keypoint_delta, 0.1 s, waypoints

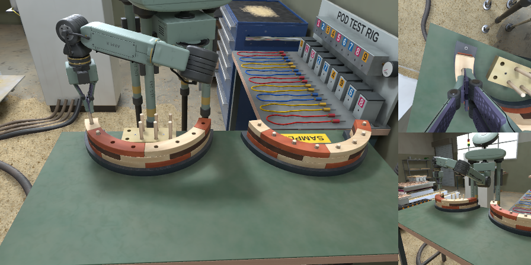R -339 503 845, 0 100 -1, 92 0 40, 0. Base. Camera 636, 2 58 82, 100 -4 0

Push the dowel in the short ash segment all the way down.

R501536498494499499502499503 B500500500
